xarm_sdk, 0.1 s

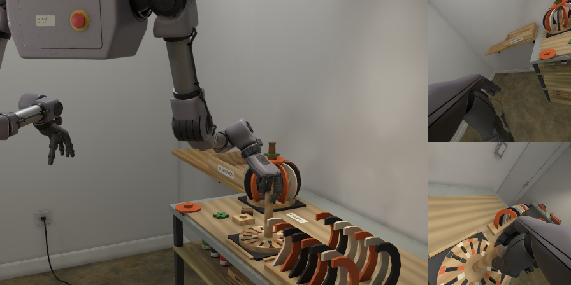R 416 -389 172, 0 0 -100, -43 -90 0, 17, tips 13 31 124, 22 63 125, 5 63 125, -12 43 56, -28 40 50. L 372 324 259, 0 0 -100, -100 0 0, 96, tips 15 12 123, 26 -105 124, 5 -106 125, -16 -106 122, -40 -102 103. Base. Camera -1172 -693 697, 93 28 -21, 29 -96 0
right.set_servo_cartesian([415.8, -389.4, 171.5, 179.9, -0.3, -25.7])
right.set_gripper_position(150)
right.move_thumb(12.7, 31.2, 124.1)
right.move_index(21.9, 63.0, 125.3)
right.move_middle(5.0, 63.2, 124.8)
right.move_ring(-11.8, 42.8, 55.7)
right.move_little(-27.8, 40.3, 50.5)
left.set_servo_cartesian([372.2, 324.2, 259.3, -180.0, 0.0, -90.0])
left.set_gripper_position(850)
left.move_thumb(15.0, 12.0, 123.1)
left.move_index(25.9, -105.4, 124.4)
left.move_middle(5.0, -106.2, 125.3)
left.move_ring(-16.1, -106.3, 121.7)
left.move_little(-39.7, -102.0, 103.2)
base.move(0.0, 0.0, 0.0)

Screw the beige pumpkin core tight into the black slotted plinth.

right.set_servo_cartesian([415.7, -389.2, 171.6, 179.9, -0.3, -27.0])
right.set_gripper_position(18)
right.move_thumb(24.7, 67.2, 107.1)
right.move_index(19.9, 43.5, 117.6)
right.move_middle(5.0, 46.6, 117.0)
right.move_ring(-11.7, 42.8, 55.6)
right.move_little(-27.8, 40.3, 50.4)
left.set_servo_cartesian([372.0, 324.2, 259.3, -180.0, 0.0, -90.0])
base.move(0.1, 0.0, 0.0)
